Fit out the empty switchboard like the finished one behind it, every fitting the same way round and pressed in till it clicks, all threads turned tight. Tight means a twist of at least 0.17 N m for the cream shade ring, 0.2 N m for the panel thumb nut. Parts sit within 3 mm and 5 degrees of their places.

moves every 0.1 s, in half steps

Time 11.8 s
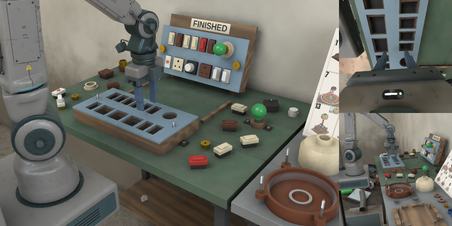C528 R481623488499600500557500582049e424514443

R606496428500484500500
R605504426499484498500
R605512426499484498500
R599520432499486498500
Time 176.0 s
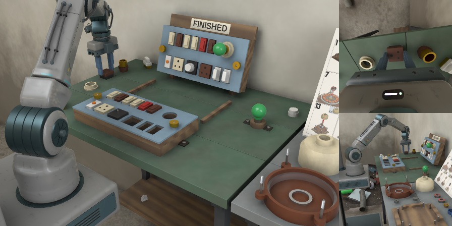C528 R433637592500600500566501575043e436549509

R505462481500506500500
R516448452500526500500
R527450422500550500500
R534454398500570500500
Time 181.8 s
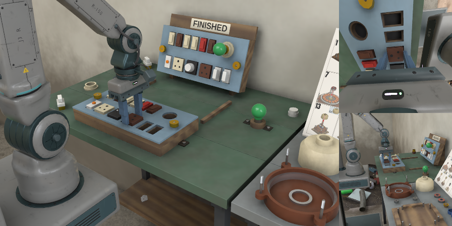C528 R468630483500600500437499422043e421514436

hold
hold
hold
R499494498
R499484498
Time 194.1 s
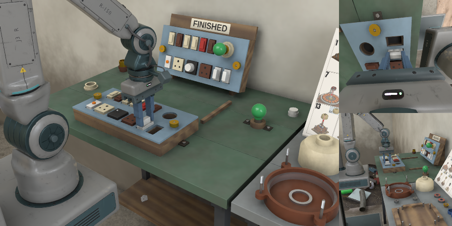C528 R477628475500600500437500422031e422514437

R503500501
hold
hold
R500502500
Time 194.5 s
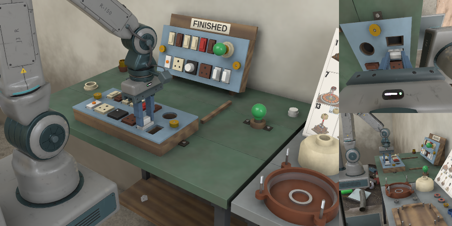C528 R478628475499600500437499422031e422514437

hold
hold
R500500500
R500498500
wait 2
R500498500500500500516
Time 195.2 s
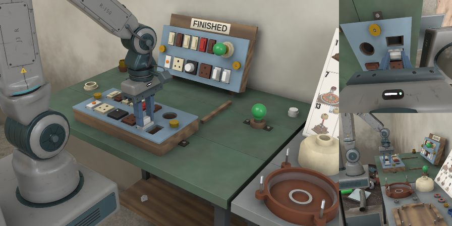C528 R478628475500600500437500422032e422514436

hold
hold
hold
R499490503
R500472507
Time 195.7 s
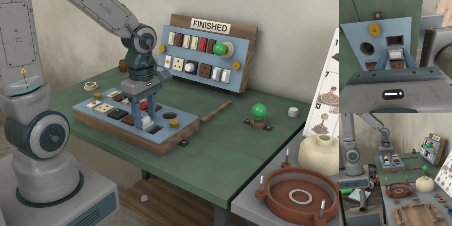C528 R477627475500600500437500422047e421514436

R500464532499496498500
R499466570497492499500
R497476603497484499500
R494482619498478497500
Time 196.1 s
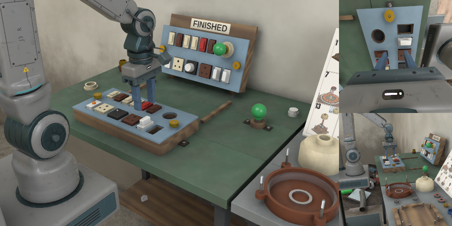C528 R477620488501600499442499419047e423514439

R494488626497476495500
R493492629497474495500
R494496630497470495500
R496498629499468494500
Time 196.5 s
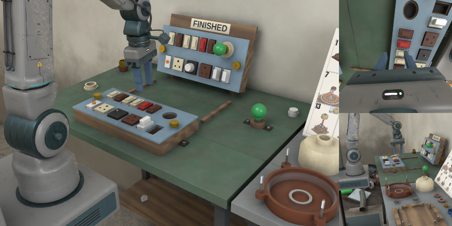C528 R476618515505600496459499409047e430516455

R496500629499468494500
R496500629499466494500
R496500629500466493500
R497502631500466493500
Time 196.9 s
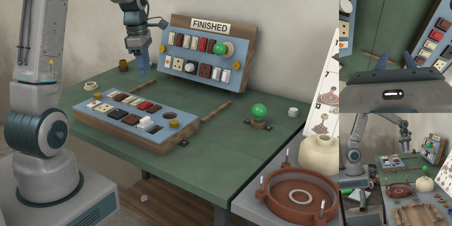C528 R475618543510599497482499402047e435522473

R497506631500466493500
R497508631500466493500
R496508629502466492500
R496508629502468492500
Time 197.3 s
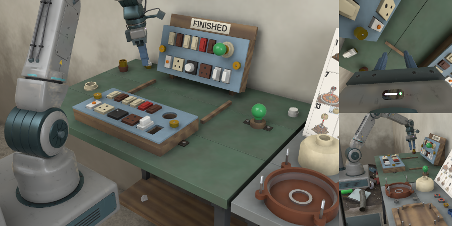C528 R474619570515599500507499400047e439533491

R497510631503470494500
R497514631503470494500
R497518624501474495500
R497520615501478495500
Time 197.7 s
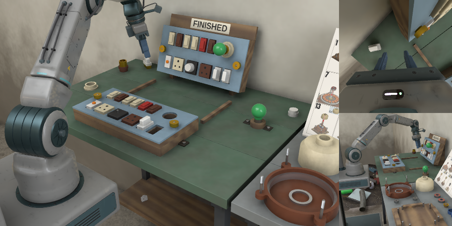C528 R473622597519598504527499404047e441551510

R499522595502484496500
R499520570503488498500
R500518544503492498500
R501516525
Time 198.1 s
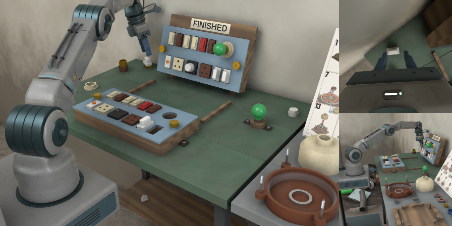C528 R472627613520598507536500407047e441572523

R500510512
R500504504
hold
hold
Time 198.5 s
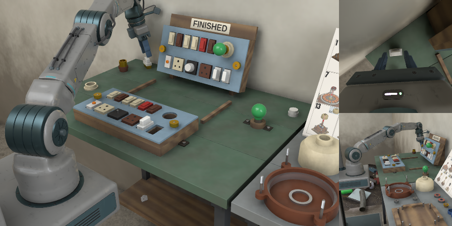C528 R472628614520598508536500407047e441575524

R500510500
R501520502
R501524502
R500524500500498500500
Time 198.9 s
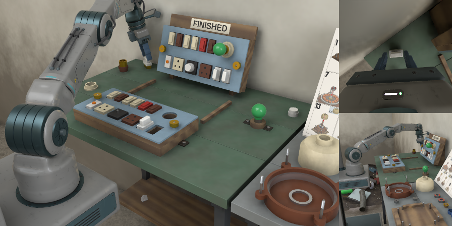C528 R472632615520598508536500407047e441575524

R500518500
R502512499
hold
R500502500
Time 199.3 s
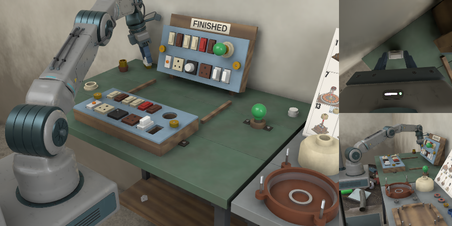C528 R473634615520598508537500407047e441575524

hold
hold
R499498498500500500472
hold
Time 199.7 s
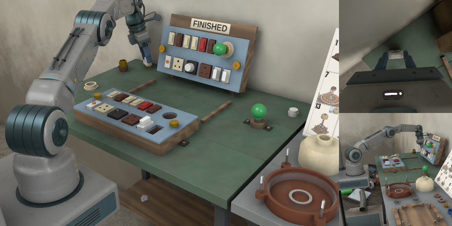C528 R472634615520598508537500407032e441575524

R500500500
hold
hold
hold
R498482492
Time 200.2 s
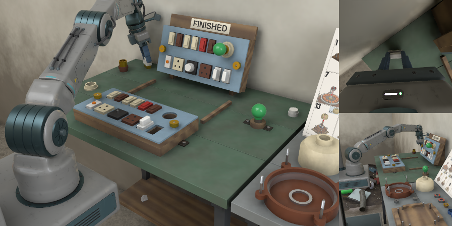C528 R472634615520598508537500407031e441575524

R494464481
R491452452
R491454424
R496456401
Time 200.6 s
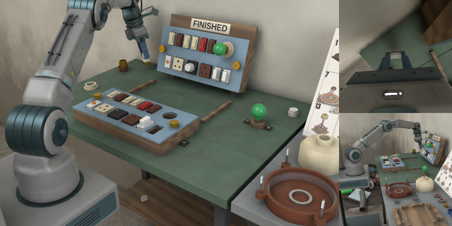C528 R471626606520598508537500407031e440558516

R502458386
R507466376
R511468374
R515472374
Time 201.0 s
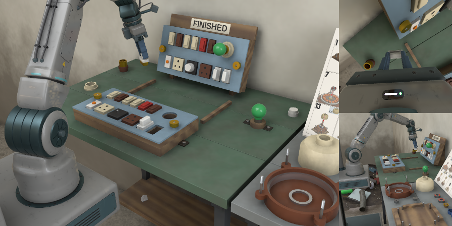C528 R472619581521597509538501407031e438535495

R515474374
R517478373
R517480373
R518480374
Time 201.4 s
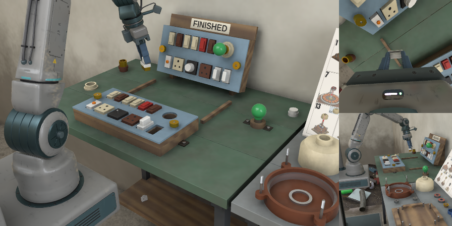C528 R475614554521597509538500407031e435522474

R518480374
R517484373497510499500
R517486373497524499500
R516488371498540501500
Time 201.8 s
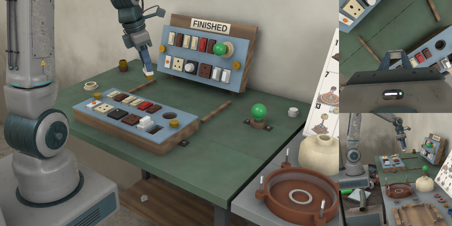C528 R479610528522597507530500405031e428516454

R516492371500554500500
R517496368500564500500
R515498369498568501500
R515504369498568501500
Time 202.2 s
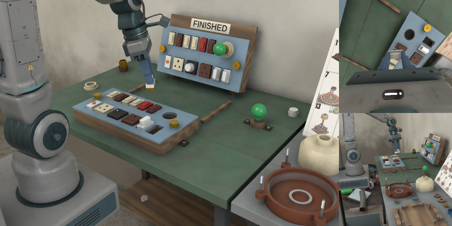C528 R482609500522597497488500401031e421514439

R513512370498568501500
R510524381499560498500
R509534398499550498500
R507540427498536501500
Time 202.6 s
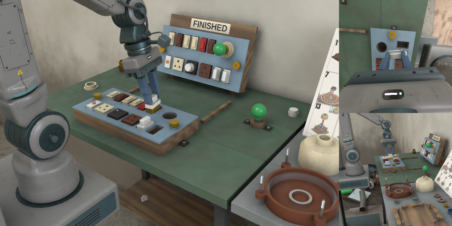C528 R484614475519597488447500415031e415515431

R505542456498526501500
R501534478500514500500
R501524490500506500500
R501512497
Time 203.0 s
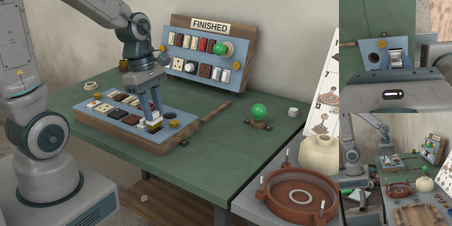C528 R485621469517597486437500422031e417514433

hold
hold
hold
hold
R500502500
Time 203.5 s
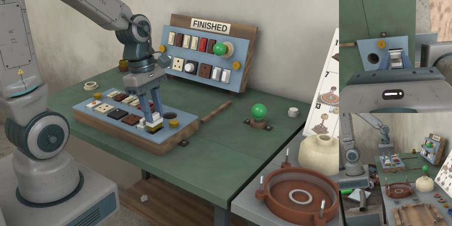C528 R485622469517597486437499422031e418514434

R500506500
R500510500
R500512500
R500512500
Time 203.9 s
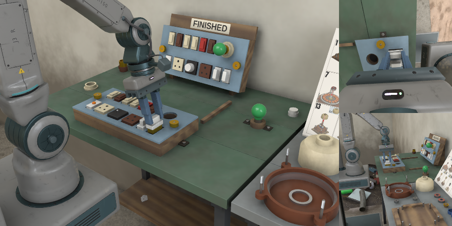C528 R485624469517597485437499422031e419514435

R500510500
R500510500
R500512500
R500514500
